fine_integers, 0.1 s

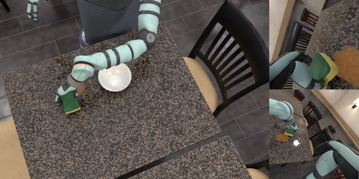R 507 -77 1032, 0 0 -100, 100 0 0, 81, tips 13 -10 103, 18 89 104, 3 90 105. L 738 119 806, 26 23 -94, -66 75 0, 42, tips 13 -12 104, 18 -66 105, 4 -67 105. Camera 1023 454 1966, -35 -8 -93, -37 93 6
50656,-7733,103164,-22204,-22220,38,8060,1259,-1033,10330,1784,8897,10429,338,8961,10529,73848,11871,80603,-9904,26276,1801,4172,1299,-1229,10424,1771,-6581,10526,353,-6740,10518

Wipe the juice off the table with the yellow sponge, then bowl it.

50653,-7750,103164,-22207,-22223,22,8060,1258,-1031,10331,1785,8895,10429,337,8960,10529,73703,11038,80520,-9900,26295,1770,2675,1306,-1920,10346,1769,-6137,10507,352,-6412,10459
